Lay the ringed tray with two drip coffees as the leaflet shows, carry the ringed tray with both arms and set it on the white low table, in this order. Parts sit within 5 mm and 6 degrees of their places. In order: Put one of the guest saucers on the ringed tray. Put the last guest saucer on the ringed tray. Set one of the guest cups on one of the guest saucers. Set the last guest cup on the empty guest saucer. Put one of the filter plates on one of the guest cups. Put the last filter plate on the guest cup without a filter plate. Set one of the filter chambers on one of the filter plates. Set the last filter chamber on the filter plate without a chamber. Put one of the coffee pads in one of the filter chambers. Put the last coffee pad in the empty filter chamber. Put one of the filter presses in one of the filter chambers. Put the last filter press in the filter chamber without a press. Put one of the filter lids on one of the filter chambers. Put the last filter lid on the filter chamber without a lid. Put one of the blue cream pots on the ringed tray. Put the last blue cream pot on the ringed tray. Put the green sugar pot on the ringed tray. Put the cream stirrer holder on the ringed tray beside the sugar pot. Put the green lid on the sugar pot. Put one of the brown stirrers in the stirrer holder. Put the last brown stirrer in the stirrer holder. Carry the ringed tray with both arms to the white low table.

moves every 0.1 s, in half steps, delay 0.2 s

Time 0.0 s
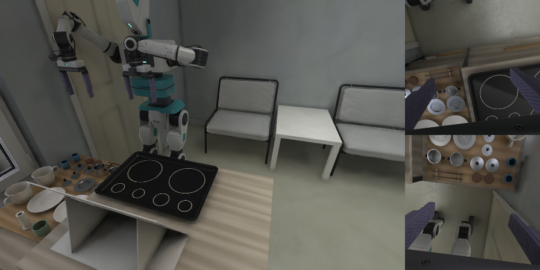C530 R340585510500600500406500535128e315500579 L422590503500600500594500465128e495541508

hold
B500500503
B500500510
B500500520
R502500500 L502500500 B500500530
B500500539
R502500500 B500500547
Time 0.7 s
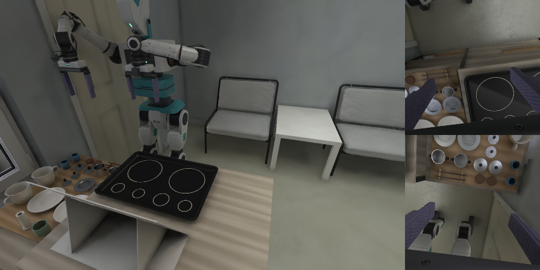C530 R346585506500600500404500529128e317500574 L428590503500600500596500471128e500541513

B500500554
R502500500 L502500500 B500500561
B500500568
B500500572
B500500575
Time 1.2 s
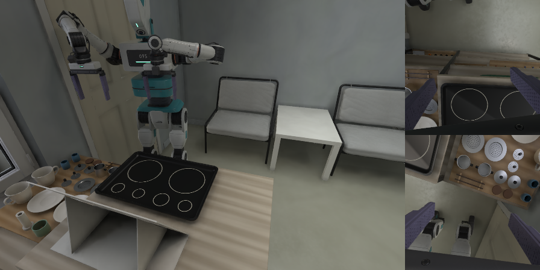C530 R371585494500600500400500508128e328500553 L452590509500600500600500492128e520541534

L500500502 B500500578
B500500579
R502500498 B500500578
B500500577
R500500500 L500500500 B500500574
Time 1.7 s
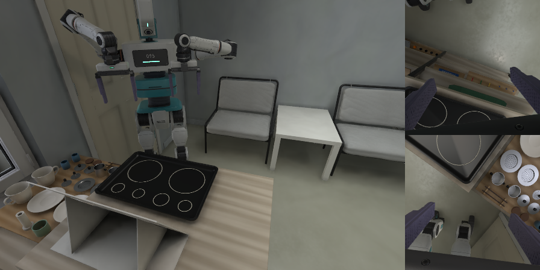C530 R409585486500600500402500478128e350501530 L481590525500600500597500522128e539541569

B500500570
B500500565
B500500558
B500500551
R497500501 L498500499 B500500543
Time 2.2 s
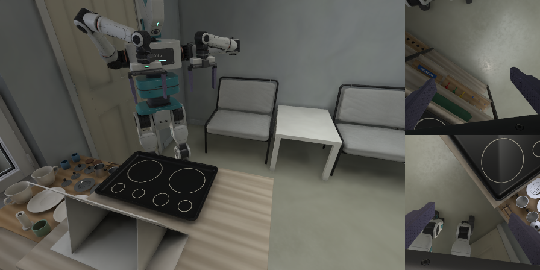C530 R442585489500600500412500453128e374501516 L502590545500600500588500547128e546541603

B500500535
B500500526
R498500499 B500500516
R497500497 L500500497 B501500506
B506500505
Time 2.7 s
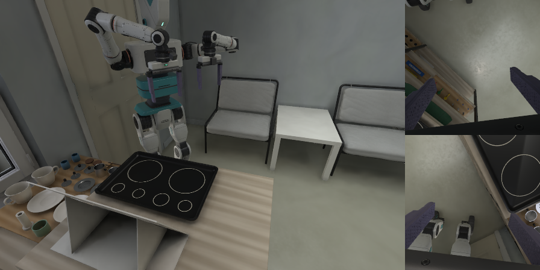C530 R457585493500600500418500443128e386500511 L510590556500600500582500557128e547541619

L498500499 B516500511
B527500519
R507502498 B538501527
B548502533
L503502500 B555502538
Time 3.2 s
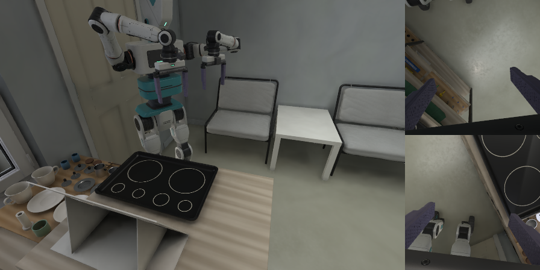C530 R470584486500600500421500438128e398500501 L519590552500600500579500562128e552541617

B560502542
B563503545
B564503546
L501500502 B563503545
B560502542
